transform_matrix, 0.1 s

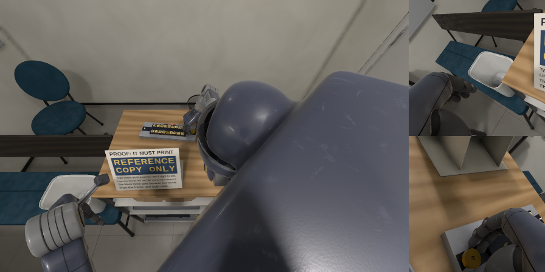R 387 -537 40, 0 0 -100, 49 87 0, 28, tips 15 25 124, 24 69 125, 6 69 125, -10 40 66, -21 39 59. L 429 3 230, 0 0 -100, -100 0 0, 96, tips 15 12 123, 21 -106 124, 4 -106 125, -13 -107 122, -28 -104 102. Base. Head -62 54. Camera 67 -67 771, 27 -52 -81, -88 -47 0
right matrix: -0.871 0.492 0.004 0.387 0.492 0.871 0.000 -0.537 -0.004 0.002 -1.000 0.040; gripper: 0.028; thumb: 0.015 0.025 0.124; index: 0.024 0.069 0.125; middle: 0.006 0.069 0.125; ring: -0.010 0.040 0.066; little: -0.021 0.039 0.059
left matrix: 0.000 -1.000 -0.002 0.429 -1.000 0.000 0.002 0.003 -0.002 0.002 -1.000 0.230; gripper: 0.096; thumb: 0.015 0.012 0.123; index: 0.021 -0.106 0.124; middle: 0.004 -0.106 0.125; ring: -0.013 -0.107 0.122; little: -0.028 -0.104 0.102
base: 0.000 0.000 0.000
head: -1.083 0.943

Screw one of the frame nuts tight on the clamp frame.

right matrix: -0.903 0.430 0.003 0.387 0.430 0.903 0.002 -0.537 -0.002 0.003 -1.000 0.040; gripper: 0.019; thumb: 0.015 0.031 0.124; index: 0.024 0.065 0.125; middle: 0.006 0.065 0.125; little: -0.022 0.039 0.059
left matrix: 0.000 -1.000 -0.004 0.429 -1.000 0.000 0.001 0.003 -0.001 0.004 -1.000 0.230
head: -1.081 0.942
